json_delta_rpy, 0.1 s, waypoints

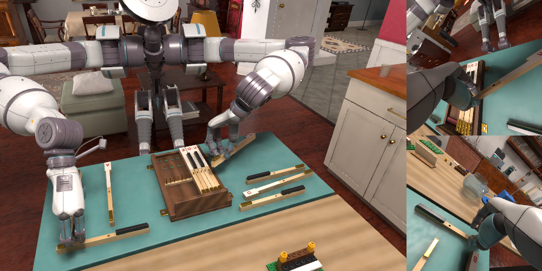R 909 -237 67, 7 -8 -99, 99 12 6, 21, tips 22 38 154, 30 79 155, 5 78 155. L 696 197 107, 25 -2 -97, 71 69 17, 7, tips 22 -45 154, 30 -71 156, 6 -72 155. Base. Camera 1414 -12 651, -83 16 -54, 18 98 1

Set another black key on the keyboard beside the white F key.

{"right": {"position": {"x": -0.7, "y": 0.0, "z": -0.3}, "rotation": {"roll": -0.3, "pitch": -0.1, "yaw": 0.6}, "thumb": {"thumb_x": 0.0, "thumb_y": 0.1, "thumb_z": 0.0}, "index": {"index_x": 0.0, "index_y": 0.9, "index_z": 0.0}, "middle": {"middle_x": 0.0, "middle_y": 1.3, "middle_z": -0.1}}, "left": {"position": {"x": 17.6, "y": -25.5, "z": 10.1}, "rotation": {"roll": -4.0, "pitch": -0.4, "yaw": 12.5}, "grip": 0.00, "thumb": {"thumb_x": 0.2, "thumb_y": -20.4, "thumb_z": -6.8}, "index": {"index_x": -0.7, "index_y": 11.6, "index_z": -4.0}, "middle": {"middle_x": 0.3, "middle_y": 7.2, "middle_z": -3.1}}, "base": {"forward": 0.5, "left": -0.2, "turn_left": 0.0}}
